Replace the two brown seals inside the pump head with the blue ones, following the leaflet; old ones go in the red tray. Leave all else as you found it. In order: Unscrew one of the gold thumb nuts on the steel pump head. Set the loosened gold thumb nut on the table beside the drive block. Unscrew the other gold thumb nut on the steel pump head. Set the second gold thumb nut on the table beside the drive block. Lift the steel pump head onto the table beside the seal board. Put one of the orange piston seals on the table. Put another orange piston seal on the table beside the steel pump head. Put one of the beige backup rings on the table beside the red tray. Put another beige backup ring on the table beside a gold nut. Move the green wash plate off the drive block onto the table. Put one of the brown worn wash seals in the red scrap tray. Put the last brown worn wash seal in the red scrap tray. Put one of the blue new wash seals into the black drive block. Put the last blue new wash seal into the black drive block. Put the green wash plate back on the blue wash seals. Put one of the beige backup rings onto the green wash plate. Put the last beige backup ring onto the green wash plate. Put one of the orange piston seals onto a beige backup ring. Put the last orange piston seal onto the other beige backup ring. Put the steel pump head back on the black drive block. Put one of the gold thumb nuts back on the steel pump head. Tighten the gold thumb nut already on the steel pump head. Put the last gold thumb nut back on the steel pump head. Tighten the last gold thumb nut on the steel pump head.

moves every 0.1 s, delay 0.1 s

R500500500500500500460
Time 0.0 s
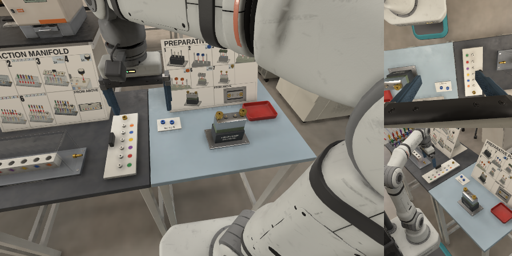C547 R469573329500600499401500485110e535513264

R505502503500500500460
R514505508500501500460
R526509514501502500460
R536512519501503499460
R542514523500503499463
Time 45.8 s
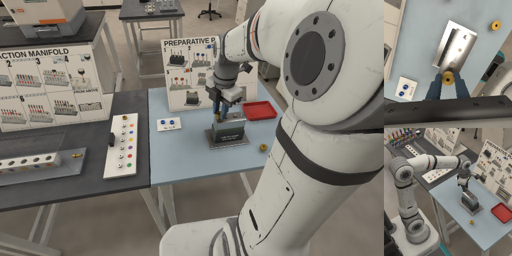C547 R521610364500600500578500438024e530514279

R499500500500453499500
R500500500499477500500
hold
R500500500500500500500
hold
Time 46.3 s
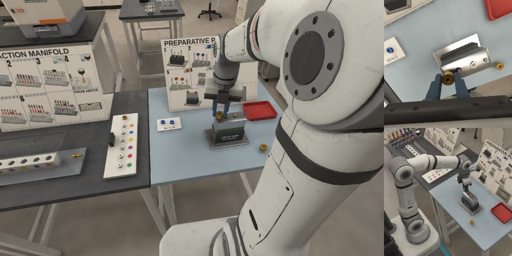C547 R521610364500600500599500486024e530514279

R500500500500500500510
R500500500500500500506
hold
hold
hold
R500500500500516500500
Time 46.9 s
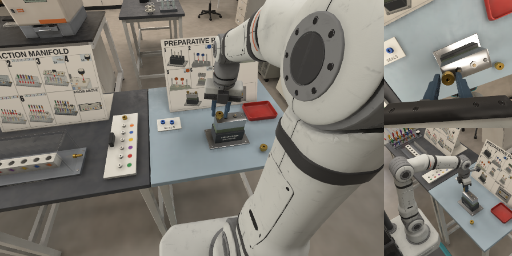C547 R521610364500600500599500486030e530514279

R500500500500540500500
R500500500500556500500
R500499500501561500500
R500499500501561500500
R500500500500562500500
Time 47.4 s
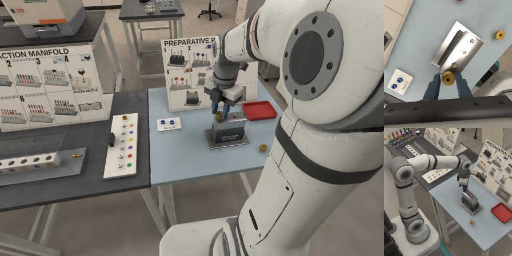C547 R521610364500600500559500419030e530514279

R500500500500562500500
R500500500500562500500
R500500499501562500500
R500500500501562501500
R500500500501562501500
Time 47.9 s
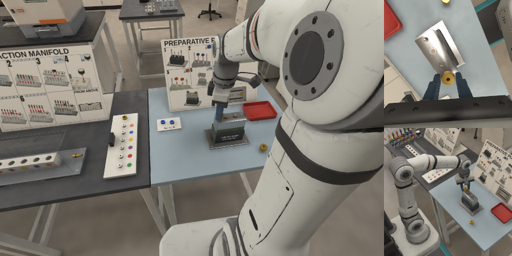C547 R521610364500600500454500411030e530514279

R500499500500562500500
R500500500500561500500
R500500500500561500500
R500500500501562501500
R500500500501562501500
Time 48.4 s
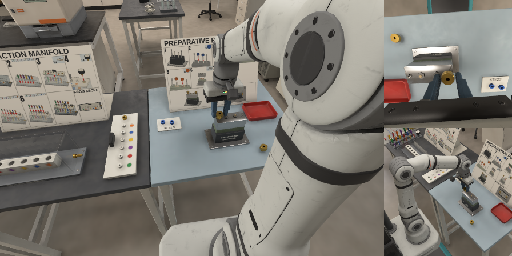C547 R521610364500600500400500501030e530514279

R500500500500562500500
R500500500500562500500
R500500500501562500500
R500499500501562501500
R500499500501562501500
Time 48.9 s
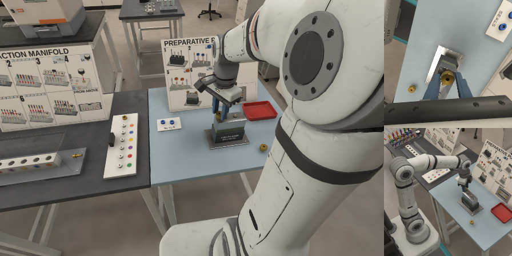C547 R521610364501600500457500590030e530514279

R500500500500562500500
R500500500500561500500
R500500500501561500500
R500500500501562500500
R500500499501562501490
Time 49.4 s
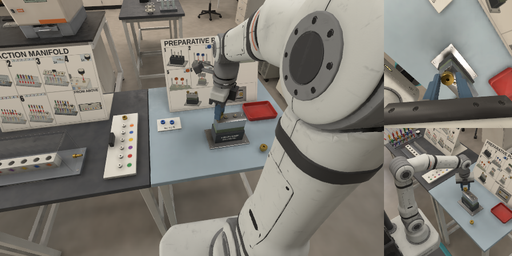C547 R521610364500600500561500579030e530514279

R500500500500546501500
R500500500500523500500
hold
hold
R500500500500484500500
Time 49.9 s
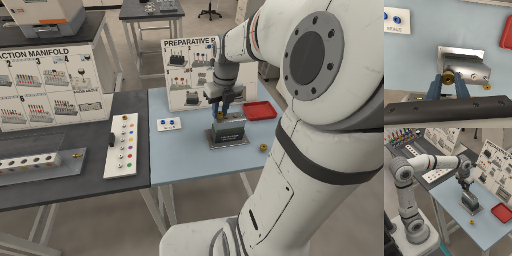C547 R521610364500600500593500536024e530514279

R500500500500460500500
R500500500500444500500
R500500500500439500500
R500500500500438499500
R500500500500438499500
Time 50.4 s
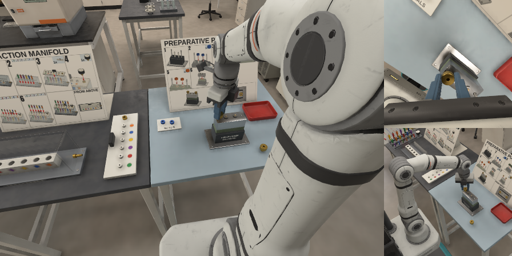C547 R521610364500600500539500592024e530514279

R500500500499438499500
R500500501499438500500
R500500501499438500500
R500500501499438500500
R500500501500438499500
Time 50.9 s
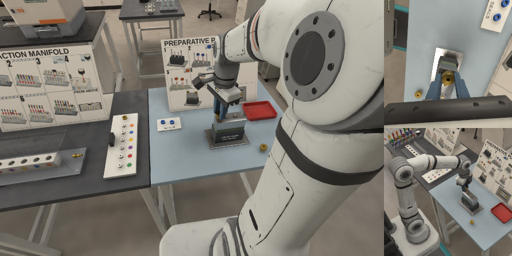C547 R521610364500600500435500576024e530514279

R500500501500438499500
R500500501500438499500
R500500501499438499500
R500500501499439499500
R500500501500439499500
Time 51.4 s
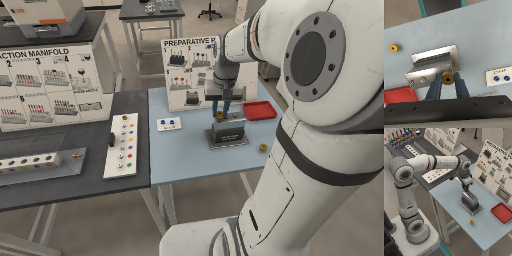C547 R521610364500600500403500475024e530514279

R500500501500438500500
R500500501500438500500
R500500501500438500500
R500500501500438499500
R500500501500438499500
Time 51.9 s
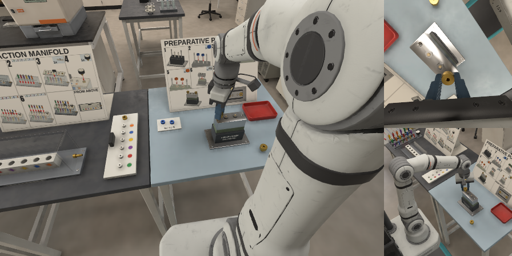C547 R521610364500600500479500402024e530514279

R500500501500438500500
R499500501499438500500
R500500500499438499500
R500499500500438499500
R500499500500438500500
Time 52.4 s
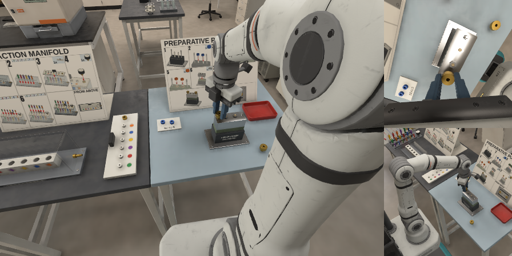C547 R521610364500600500578500438024e530514279

R500499500500454500500
R500499500500477500500
hold
hold
hold
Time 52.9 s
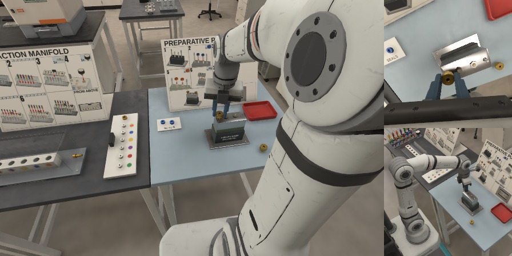C547 R521610364500600500599500486024e530514279

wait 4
R500499500500500500510
R500499500500500500506
hold
hold
R500500500500506500500
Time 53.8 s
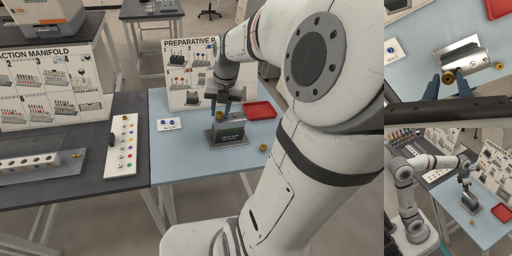C547 R521609364500600500599500486030e530514278

R500500500500527500500
R500500500500549500500
R500500500500560500500
R500499500500562500500
R500499500500562500500
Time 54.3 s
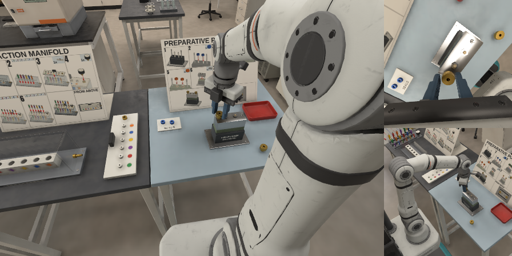C547 R521609364500600500559500419030e530514279

R500500500501562500500
R500500500501562500500
R500500500501561500500
R500500500500561501500
R500500500500562501500
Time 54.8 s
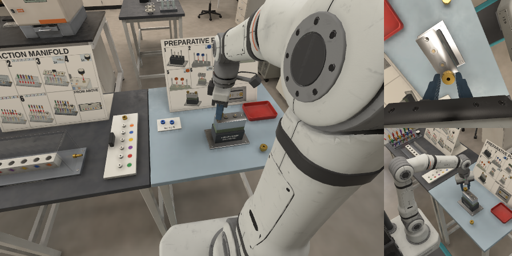C547 R521609364500600500454500411030e530514279

R500500500500562500500
R500500500500562500500
R500500500501562500500
R500499500501562500500
R500499499501562501500
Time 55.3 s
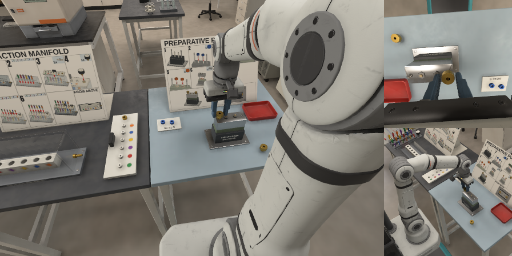C547 R521609364501600500400501502030e530514279

R500500500500562501500
R500500500500561501500
R500500500500561500500
R500500500501562500500
R500500500501562500500
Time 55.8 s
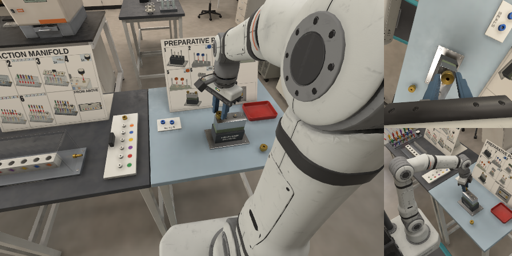C547 R521609364500600500457500590030e530514279

R500500500500562500500
R500500500500562501500
R500500500501562501500
R500500499501562500500
R500499499500562500500
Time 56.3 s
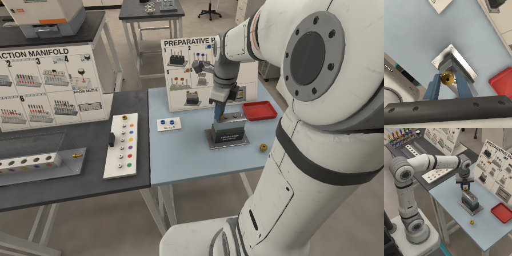C547 R521609364500600500562500579030e530514279

R500500500500556500490
R500500501500535500500
hold
hold
R500500500500494500500
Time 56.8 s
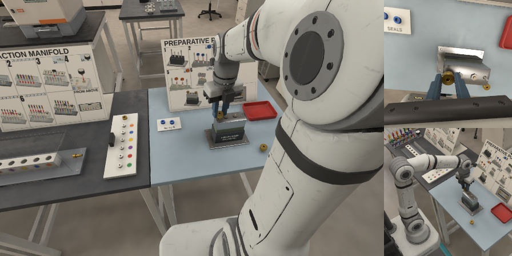C547 R521609364500600500593500537024e530514279

R500500500500473500500
R500500500500451500500
R500500500500440500500
R500500500500438500500
R500500500500438499500
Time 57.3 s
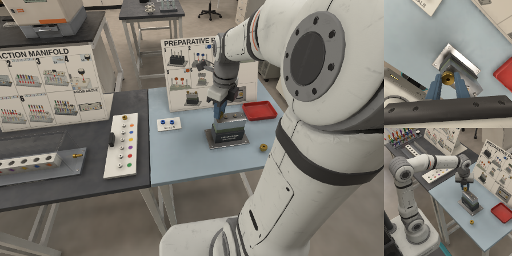C547 R521609364500600500538500592024e530514279

R501500500500438499500
R501500500499438499500
R501500501499438500500
R501500501499438500500
R500500501500439499500
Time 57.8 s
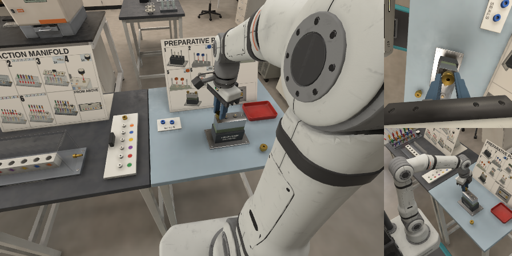C547 R521609364500600500434500575024e530514279

R500500501500439499500
R500499501500438499500
R500499501500438499500
R500499501500438499500
R500500501499438499500
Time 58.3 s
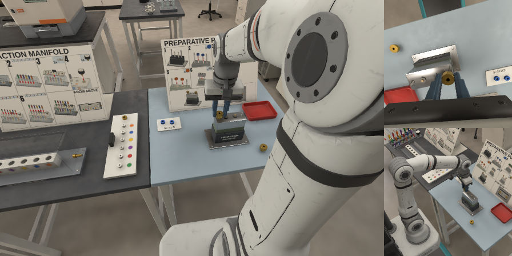C547 R521609364500600500403500475024e530514278

R500500501499438499500
R499500501500438500500
R499500501500438500500
R499500501500438500500
R499500501500438500500
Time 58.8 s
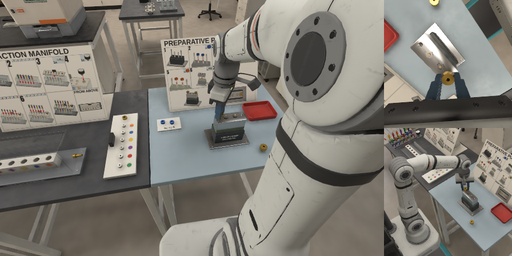C547 R521609364500600500479500402024e530514279

R499500501500438500500
R499500501500438500500
R499500500499438500500
R499500500499438499500
R499499500500438499500
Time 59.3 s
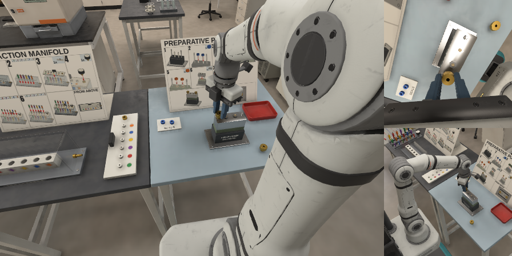C547 R521609364500600500578500438024e530514279

R499499500500444500500
R499499500500465500500
hold
hold
R500500500500500500510
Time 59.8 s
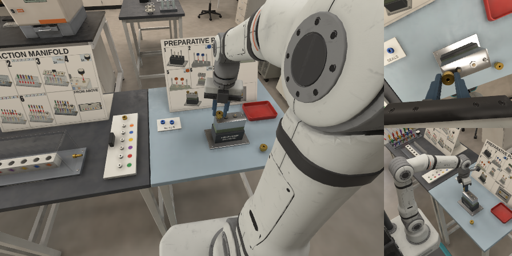C547 R521609364500600501599500486024e530514278

R500500500500500500506
hold
hold
hold
R500499500500516500500
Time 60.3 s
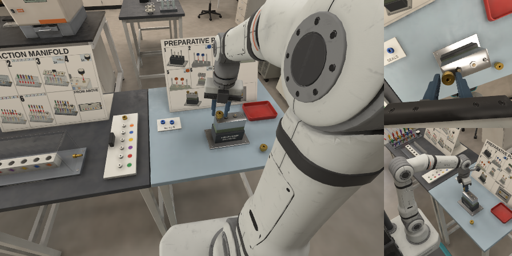C547 R521609364500600501599500486030e530514279

R500499500500540500500
R500500500500556500500
R500500500500561500500
R500500500500562500500
R500500499501562500500
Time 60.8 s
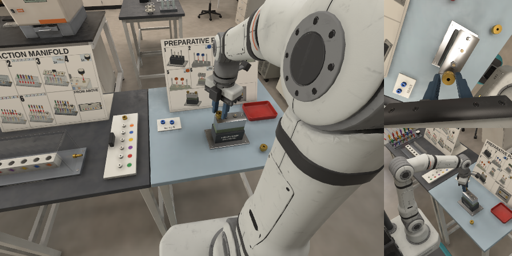C547 R521609364500600500550500413030e530514279

R500500499501561500500
R500500500501562501500
R500500501500562501500
R500500500500562500500
R500499500500562500500
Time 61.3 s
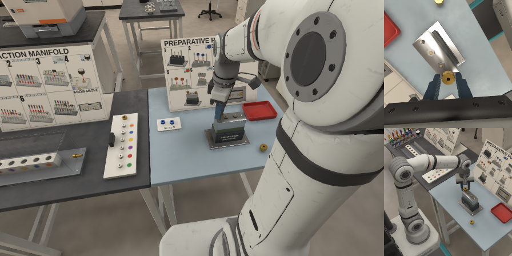C547 R521609364500600500444500417030e530514279

R500499499501562500500
R500500500501562501500
R500500500500561501500
R500500500500561501500
R500500500500562500500
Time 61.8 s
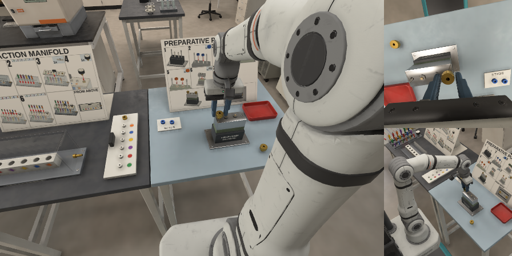C547 R521609364500600500401500512030e530514278

R500500500500562500500
R500500500500562500500
R500500500501562500500
R500500500501562500500
R500500500501562501500
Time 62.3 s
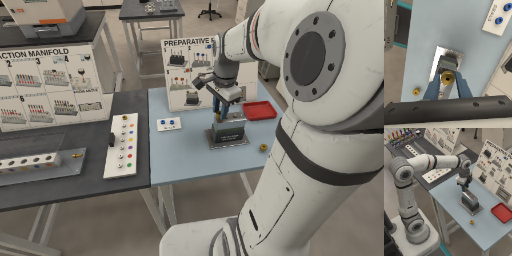C547 R521609364500600500467500594030e530514279

R500500500501562501500
R500499499500562500500
R500499500500561500500
R500500501500561500500
R500500500501562500490
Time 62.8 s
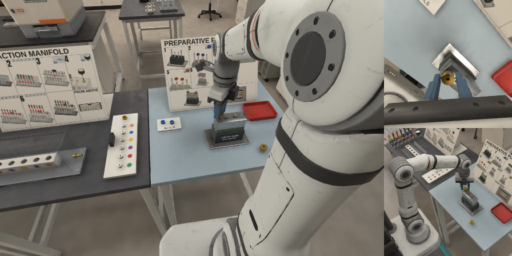C547 R521609364500600500570500572030e530514279

R500500499501547500500
R500500499501523500500
R500500500
hold
R500500500500484500500
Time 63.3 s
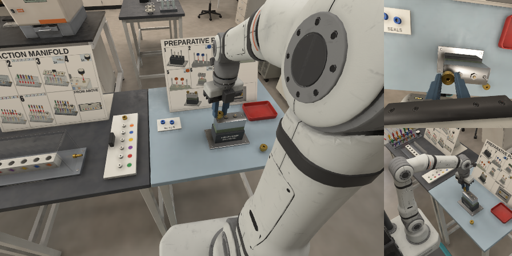C547 R521609364500600500593500536024e530514278

R500500500499460500500
R500500500499444500500
R500500500499439500500
R500500500500438500500
R500500500500438500500
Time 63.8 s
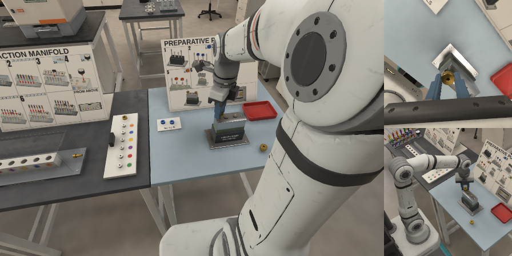C547 R521609364500600500528500596024e530514278

R500500500499438499500
R500500501499438499500
R500500501499438500500
R500500501499438500500
R500500501500438500500
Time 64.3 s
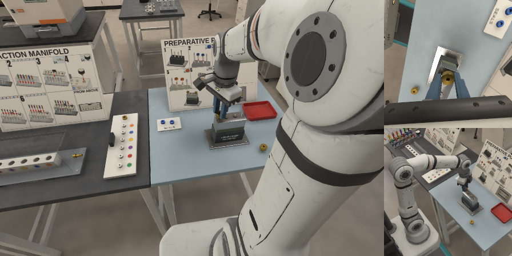C547 R521609364500600500427500568024e530514279

R500500501500438499500
R500500501500438499500
R500500501500438500500
R500500501500439500500
R500500501500439499500
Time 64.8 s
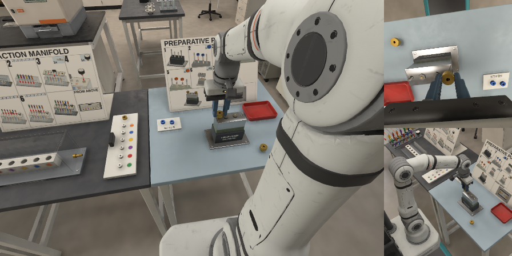C547 R521609364500600500406500465024e530514278

R500500501500438499500
R500500501500438499500
R499500501500438499500
R499500501500438499500
R499500501500438500500
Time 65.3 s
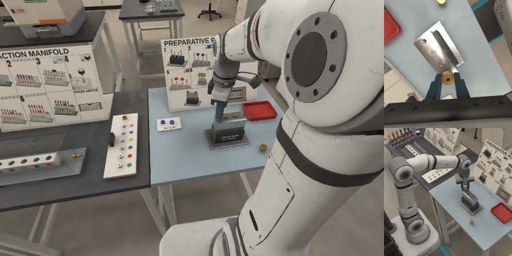C547 R521609364500600500490500401024e530514279

R499499501499438500500
R499499500499438500500
R499499500500438500500
R499498500500438500500
R500498500500438500500
